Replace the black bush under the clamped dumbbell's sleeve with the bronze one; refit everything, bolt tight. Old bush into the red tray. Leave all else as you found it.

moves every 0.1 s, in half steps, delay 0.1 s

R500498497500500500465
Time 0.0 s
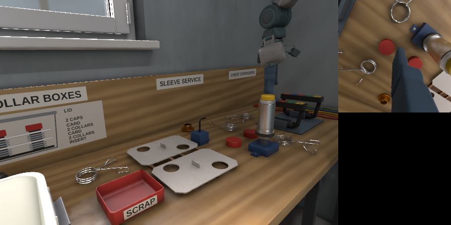C514 R592532431500600500444500417091e619397373

R499488493500504500500
R496472490500512500500
R487464479500528500500
R477468466499546501500
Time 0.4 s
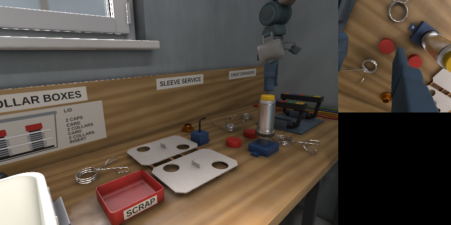C514 R591528429500600500436500423056e619394370

R467474456500558503500
R463476452500562503500
R462476448499564501500
R462474448497564503500
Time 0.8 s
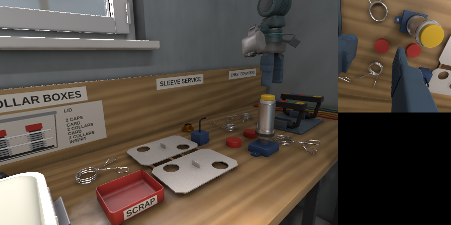C514 R584523420499600500410499457056e618391363

R463474449499564504500
R463476449500564503500
R467478453499556501500
R472480461499546501500
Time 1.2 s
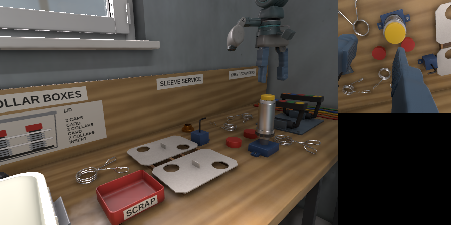C514 R576519410498600501400498500056e617387355

R483486475500530503500
R493494487500514503500
hold
hold
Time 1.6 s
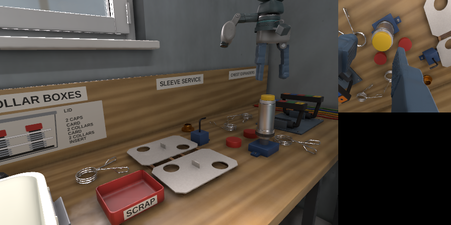C514 R573517407496600501401496514056e617386353

hold
hold
R501496496
R501494496
hold
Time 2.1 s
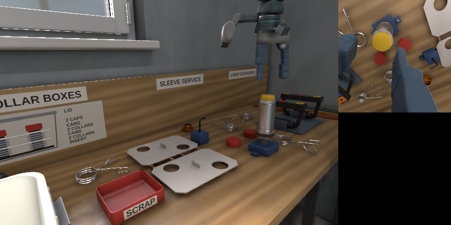C514 R573517407496600501401496514056e617386353

hold
hold
R503524500500500500497
R503550500499500499497
R501560501499500499497
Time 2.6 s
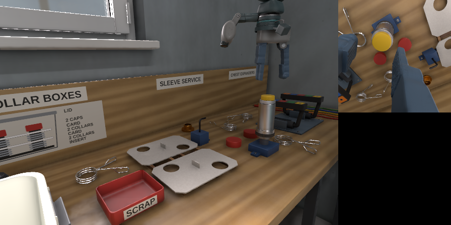C514 R574520407496600500401496514053e615388356

R501550501
R504542499
R503536497
R504522499
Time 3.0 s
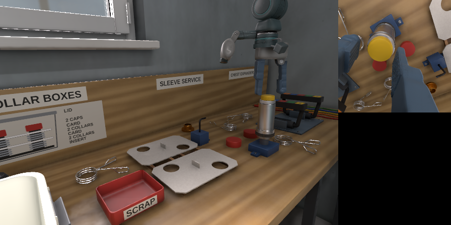C514 R574531407497600500401497514052e611392361

R506508497
R506498497
hold
hold
